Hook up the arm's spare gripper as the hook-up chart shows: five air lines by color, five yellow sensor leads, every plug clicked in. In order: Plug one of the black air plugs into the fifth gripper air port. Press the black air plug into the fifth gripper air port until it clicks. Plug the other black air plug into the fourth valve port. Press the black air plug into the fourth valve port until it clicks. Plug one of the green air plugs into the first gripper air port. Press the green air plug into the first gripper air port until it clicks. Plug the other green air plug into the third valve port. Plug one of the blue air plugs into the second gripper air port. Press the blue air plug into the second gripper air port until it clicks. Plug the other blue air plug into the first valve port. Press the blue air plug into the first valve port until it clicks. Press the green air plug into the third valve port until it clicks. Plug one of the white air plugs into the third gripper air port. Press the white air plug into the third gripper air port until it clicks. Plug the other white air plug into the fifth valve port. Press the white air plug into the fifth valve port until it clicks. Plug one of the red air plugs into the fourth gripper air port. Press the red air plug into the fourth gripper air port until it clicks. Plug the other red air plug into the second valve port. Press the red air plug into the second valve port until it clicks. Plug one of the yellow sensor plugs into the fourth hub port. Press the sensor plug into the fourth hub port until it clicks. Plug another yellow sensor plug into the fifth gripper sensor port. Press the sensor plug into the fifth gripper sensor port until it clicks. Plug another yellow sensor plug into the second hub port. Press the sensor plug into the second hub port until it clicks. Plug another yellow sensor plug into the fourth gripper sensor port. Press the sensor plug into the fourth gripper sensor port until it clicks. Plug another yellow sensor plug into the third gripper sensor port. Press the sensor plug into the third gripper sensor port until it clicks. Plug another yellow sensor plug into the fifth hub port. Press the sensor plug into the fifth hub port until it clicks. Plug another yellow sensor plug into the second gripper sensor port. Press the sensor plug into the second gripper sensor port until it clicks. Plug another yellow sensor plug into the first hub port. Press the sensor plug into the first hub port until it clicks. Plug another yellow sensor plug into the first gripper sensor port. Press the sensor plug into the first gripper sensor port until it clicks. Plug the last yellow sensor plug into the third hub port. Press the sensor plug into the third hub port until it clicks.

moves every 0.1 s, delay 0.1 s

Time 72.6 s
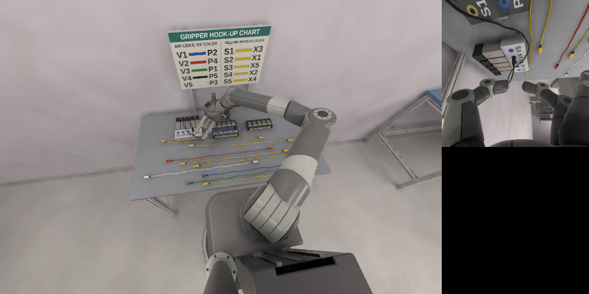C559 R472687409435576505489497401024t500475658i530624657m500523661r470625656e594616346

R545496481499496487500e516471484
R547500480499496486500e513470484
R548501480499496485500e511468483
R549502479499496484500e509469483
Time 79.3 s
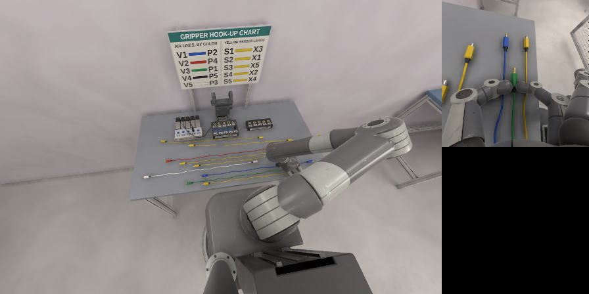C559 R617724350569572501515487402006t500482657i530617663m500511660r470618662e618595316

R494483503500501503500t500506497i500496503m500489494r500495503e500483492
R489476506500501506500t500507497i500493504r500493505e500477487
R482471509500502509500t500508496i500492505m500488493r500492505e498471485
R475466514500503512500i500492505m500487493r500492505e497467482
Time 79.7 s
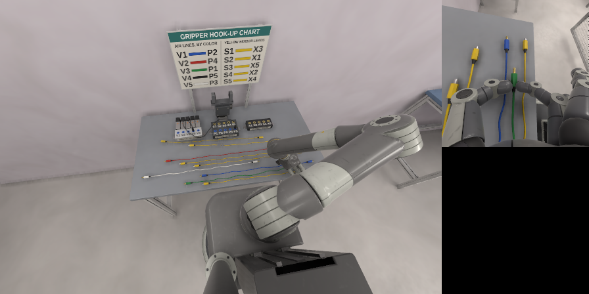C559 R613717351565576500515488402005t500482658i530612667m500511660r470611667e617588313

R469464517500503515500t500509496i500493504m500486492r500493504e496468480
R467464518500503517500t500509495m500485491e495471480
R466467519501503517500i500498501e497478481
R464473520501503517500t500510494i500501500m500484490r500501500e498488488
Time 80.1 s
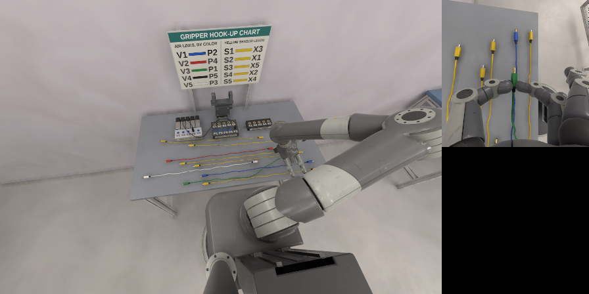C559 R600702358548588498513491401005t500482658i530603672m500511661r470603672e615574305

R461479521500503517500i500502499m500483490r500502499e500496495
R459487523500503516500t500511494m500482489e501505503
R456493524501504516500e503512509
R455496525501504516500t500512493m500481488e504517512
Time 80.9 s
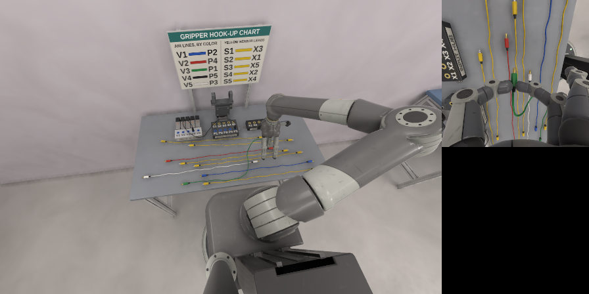C559 R561691377502600497505497400005t500482658i530604671m500511661r470604672e615579309

R455499524501503516500t500514491i500498501m500478485r500498501
R455499524501503516500
R455499524501503516500t500515491i500497501m500477484r500498501e500530516
R454499524501503516500e499534517
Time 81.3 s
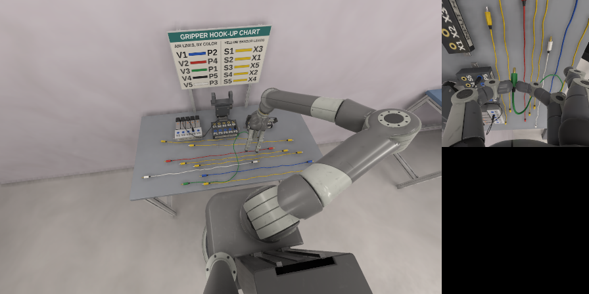C559 R541690388478598498501498400005t500482658i530602673m500511661r470602673e615589318

R454499525502503516500t500516490i500497501m500475483r500497501e497534517
R454499524502503516500e496534515
R453499524501504516500i500498501m500474481r500497502e492535518
R454500524501504516500t500517489i500498501r500498501e490536518
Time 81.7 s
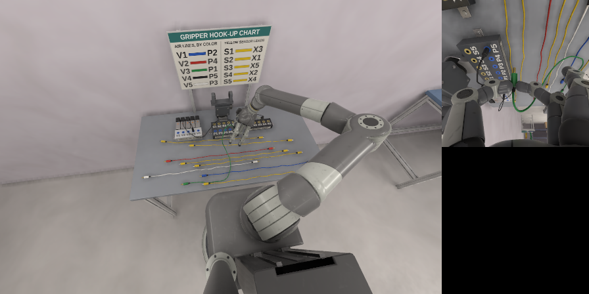C559 R520689399456590501497499400005t500483658i530599674m500511661r470599674e613603326

R455501524502503516500i500497502m500473480r500498502e490536516
R460505520502503515500e490539512
R466509517501503514500t500518488i500498501r500498501e491540508
R476516512501503512500e493541503
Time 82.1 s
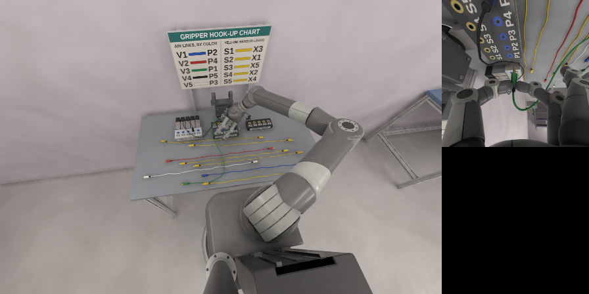C559 R500690409436577504492498400005t500483659i530597675m500511661r470597675e608619333

R486523508501503510500
R493525503501502508500
R498524500501502506500t500519488i500499500m500471479r500499500
R500518500501502505500t500518489i500499501m500473481
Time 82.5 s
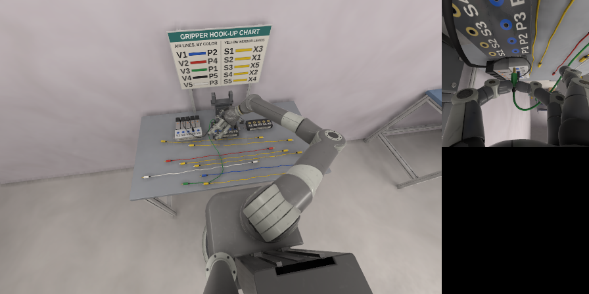C559 R492698413426567506490497401005t500483659i530595676m500511661r470595676e605635333

R501512500t500514492i500496502m500478486r500496502
Rt500511494i500494502m500482490r500495502
Rt500510495i500497501m500484491r500497501
Rt500510494i500501500r500501500
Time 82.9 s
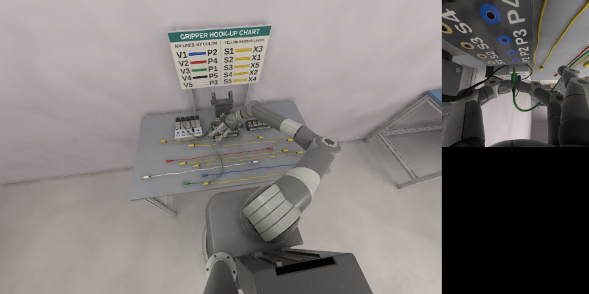C559 R492704413423563508488498401004t500483659i530592677m500511661r470592677e605642331

Ri500503499
R500501500
R500502499
R500504498i500502499r500501499
R500506498500500499500
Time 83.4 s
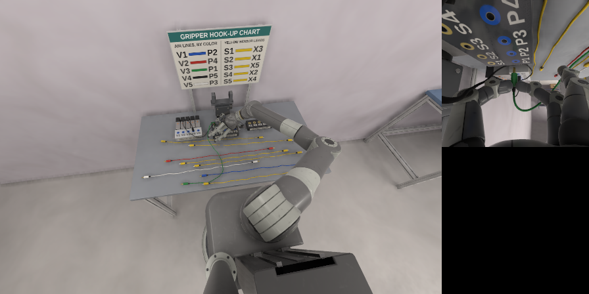C559 R492704413423563508488498401004t500483659i530593677m500511662r470593677e605642331

R500507498500500498500
R499507499
R499507499
R500508500
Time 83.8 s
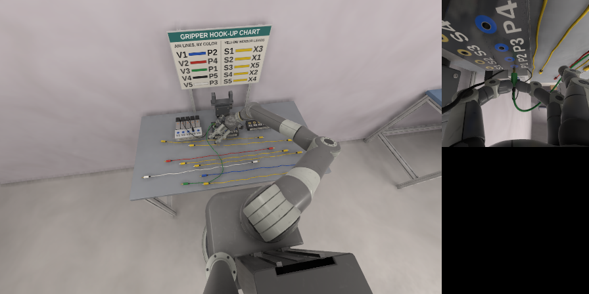C559 R492707412424564508488498401004t500483659i530594676m500511662r470594676e605642331

R501508500
R500507500t500512493m500481488
R500506500t500514492m500479486
R500505499t500515491m500476484
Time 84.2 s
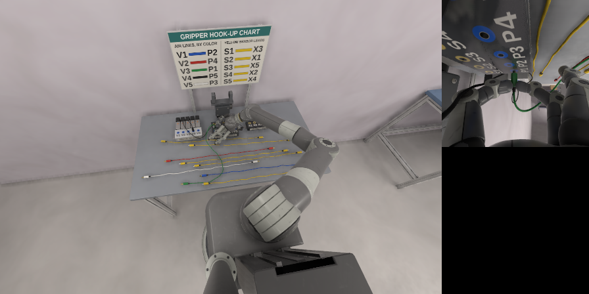C559 R492710412424564508488498401004t500483659i530594676m500511662r470594676e604643331

Rt500517489m500474481
Rt500519488m500471479
Rm500470478
Rm500471479r500501500
R500502500t500514491i500508496m500479485r500508496
R500501500t500503497i500517491m500495494r500517491
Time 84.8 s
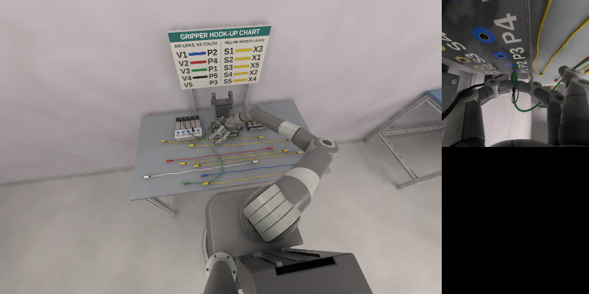C559 R492710412424564508488498401004t500483659i530594676m500511662r470595676e604643331

R498500500499500497500t500495500i500525484m500508498r500522487e497494506
R495498501498499494500t500494500i500517489m500510499r500521486e494483513
R494497501497499492500t500494500i500514490m500511500r500515488e492479516
R495497501497500493500t500496499i500508494m500505500e492479515
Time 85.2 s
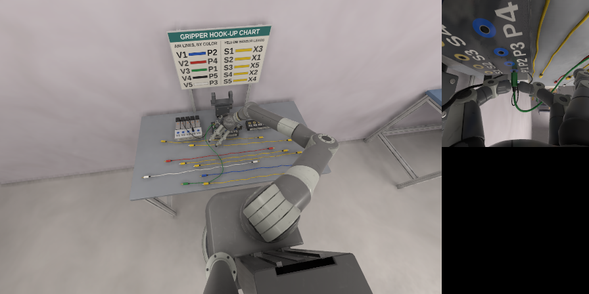C559 R491709412428569506489497401015t500479659i530617663m500517660r470618662e603640334

R497498501499500496500t500499499i500506495m500501500e495487509
Rr500502498
hold
hold
Rt500505500m500495500
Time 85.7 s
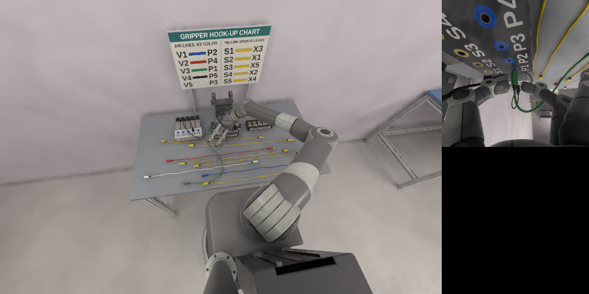C559 R490709413432573505489496401019t500477657i530625657m500520660r470624657e601634338

hold
Rm500495500
Rt500504500m500495500
Rm500495500
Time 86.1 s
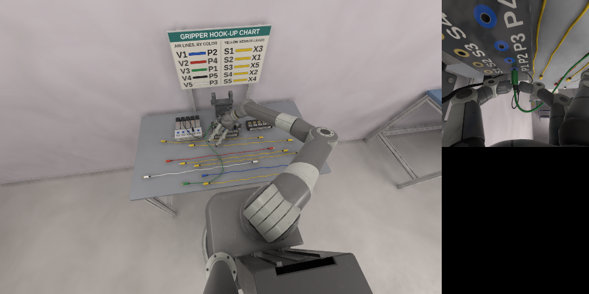C559 R490709413432573505488496401010t500481657i530625657m500515660r470624657e601634338

Rt500498500m500498500
Rt500504497i500497503m500491495r500499502
Rt500510494i500493506m500482489r500496504
Rt500516491i500493506m500476484r500493506
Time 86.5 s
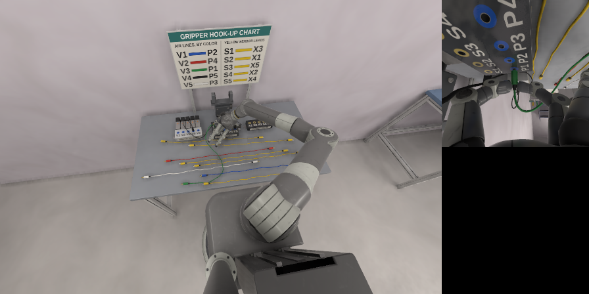C559 R490709413432573505489496401007t500482657i530624658m500512660r470625657e601634338

Ri500492506r500493506
Rt500516491i500492506m500476484r500492506
Rt500513493i500492506m500480488r500492506
Rt500510495i500492505m500485491r500492506
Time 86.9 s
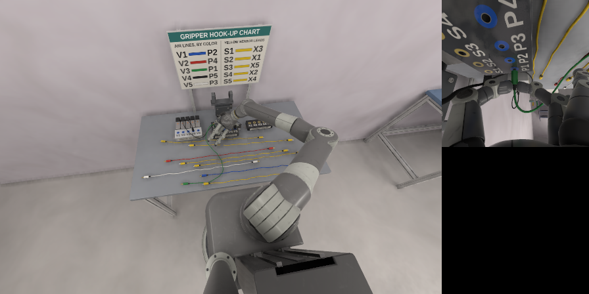C559 R490709413432573505488496401005t500483658i530614665m500512660r470616664e601634338

Rt500508496i500492505m500487493r500492505
Ri500492505r500492505
R500502499i500492505r500492505
R500504500i500492505r500492505
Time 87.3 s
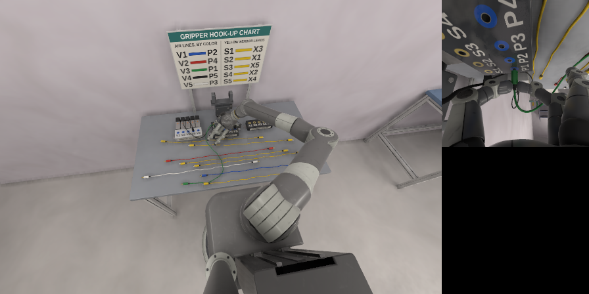C559 R490709413432573505488496401006t500483658i530605671m500512660r470606671e601634338

R501507500t500510495i500494503m500484491r500493504
R501509500t500512494i500497501m500481489r500496502
R500512499t500514493m500479487
R500513499t500515492i500498501m500477485r500499500
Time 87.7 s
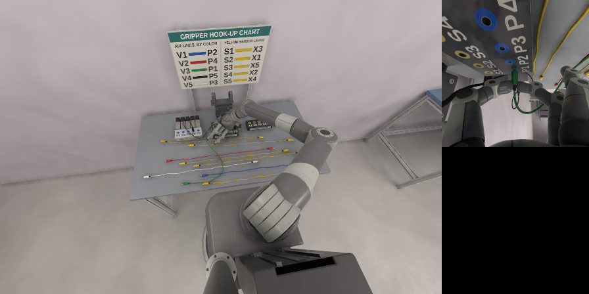C559 R490710413431572505488496401006t500483657i530598675m500512660r470599675e601635338

R499511500t500517490i500497501m500474483r500498500
R500508499m500473482r500498501
R500505499r500497501
R500502499
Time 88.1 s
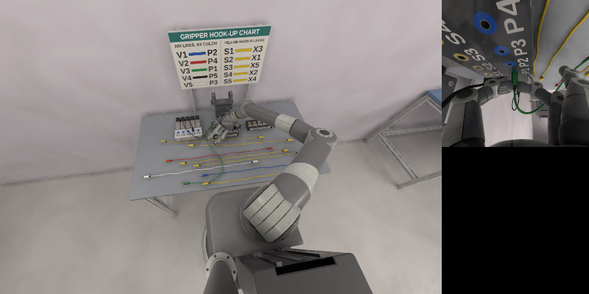C559 R490711413431573505488496401006t500483657i530595676m500512660r470597675e601635338

R500499499
hold
R500499500t500517490i500499500m500475483r500499500
Rt500514492i500497501m500479487r500497501
Rt500510495i500495502m500484491r500495502
Rt500509495i500498501m500486492r500498501
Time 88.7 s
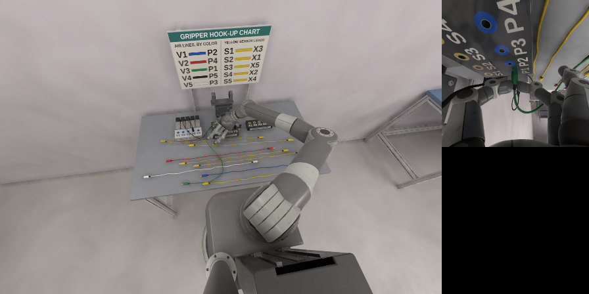C559 R490710413432573505489496401005t500483658i530593677m500512660r470593677e601635338

Rt500508496i500502499m500488493r500502499
Rt500502498i500515493m500497496r500515493
Rt500495499i500524487m500507499r500524487
Rt500492500i500522487m500511500r500522487
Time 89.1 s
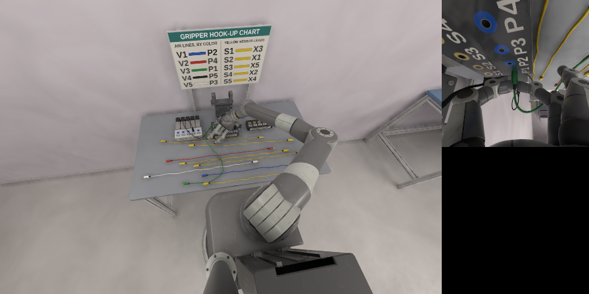C559 R490710413432573505488496401005t500483658i530592677m500512660r470592677e601635338

Rt500492500i500516489m500511500r500516489
Ri500513490m500507501r500513490
Rt500498500m500502500
hold
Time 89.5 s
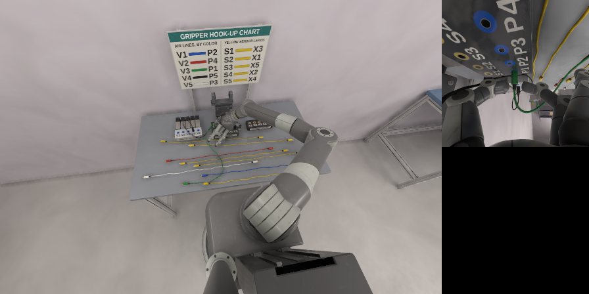C559 R490710413432573505489496401024t500476658i530619662m500523660r470619662e601635338

hold
R501499500i500501499r500501499
R504497499
R507495499
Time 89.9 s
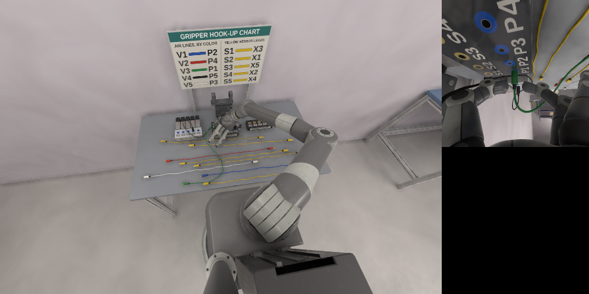C559 R490710413432573505489496401024t500475658i530624657m500523660r470624657e601635338

R511492499
R515487499
R518481499
R520475499e512490489
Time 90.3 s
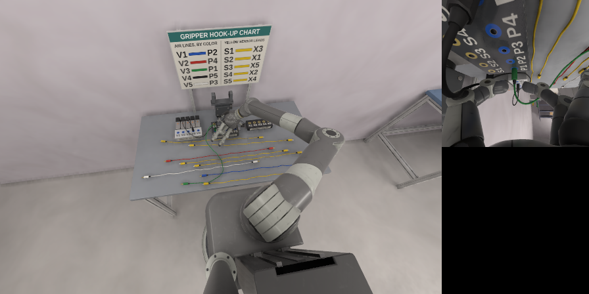C559 R496705412432573505488496401024t500475658i530625657m500523660r470625657e604632335

R518470498
R514466496
R506467490499499500500
R497473483499498500500
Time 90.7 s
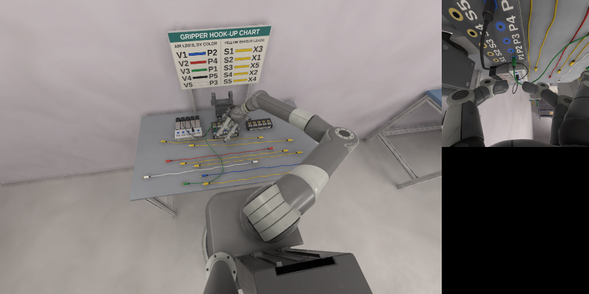C559 R503691411432573505488496401024t500475658i530625657m500523660r470625657e609625330

R488481474499498500500
R481491465498497500500e505492494
R475498459498497500500e504495495
R473502456498497500500e503494497
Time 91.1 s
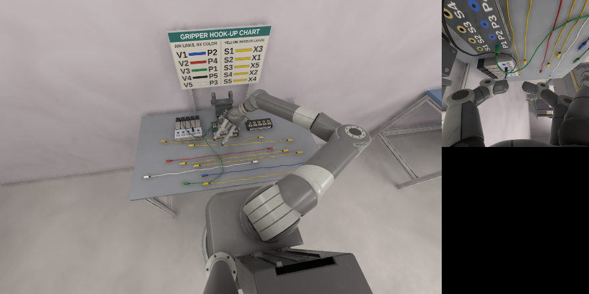C559 R497684397432573502492494401024t500475658i530625657m500523660r470625657e613618328

R473503455498496501500e501494499
R473502455498496501500e499495501
R473503456498497500500e498493503
R472503456498497500500e496491506
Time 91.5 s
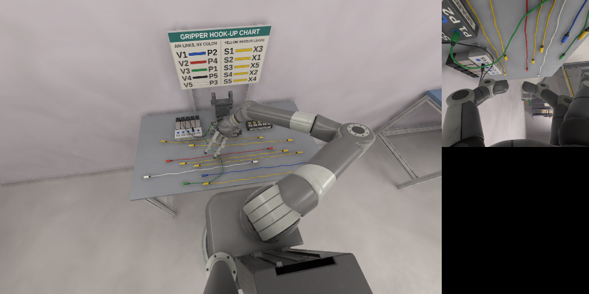C559 R486685380431573497496492400024t500475658i530625657m500523660r470625657e613615327

R472502455498496500500e493492509
R472502455499496500500
R473503456499497500500
R473503456498497501500e485489516
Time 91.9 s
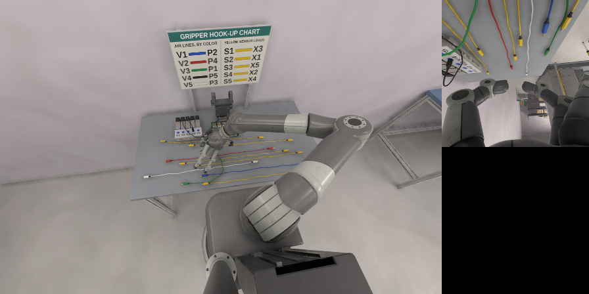C559 R472687357432573492501490401024t500475658i530625657m500523660r470625657e610610331

R474506457498497501500e482494518
R476510461498497500500e479495521
R479516466499497500500e478501521
R482523471499498500500e481514519
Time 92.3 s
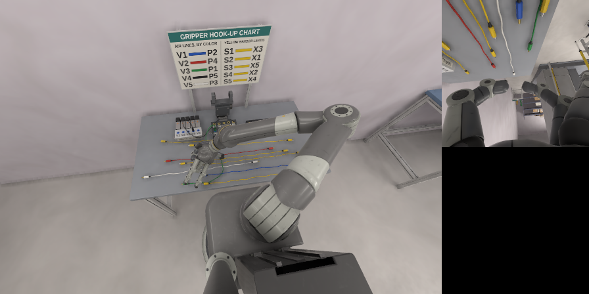C559 R461691339432573487505487401024t500475658i530625657m500523660r470625657e601605339

R485529475e486530515
R488533479499499500500
R490533482e492541506
R491529485500499500500e494542501
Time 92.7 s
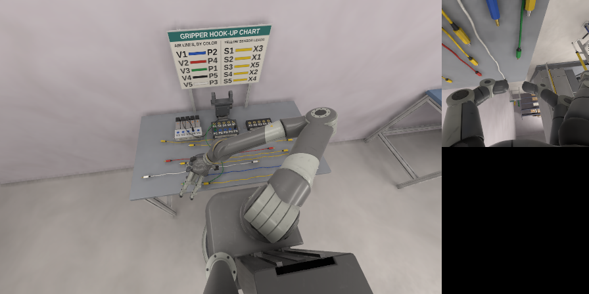C559 R455704328432572485507486401024t500475658i530625657m500523660r470625657e594616346

R493523488e495532500
R496515492e495519500
R498509496e498512499
hold
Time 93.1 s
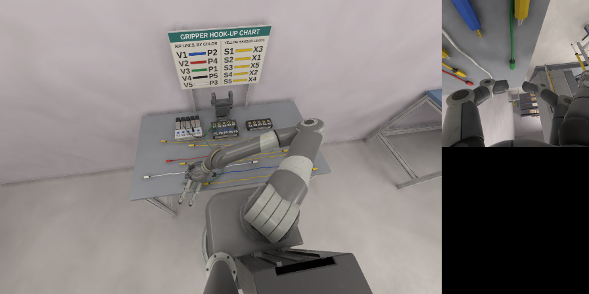C559 R452713323432572484508486401024t500475658i530625657m500523660r470625657e591631347

hold
hold
hold
R500503500
R500506500
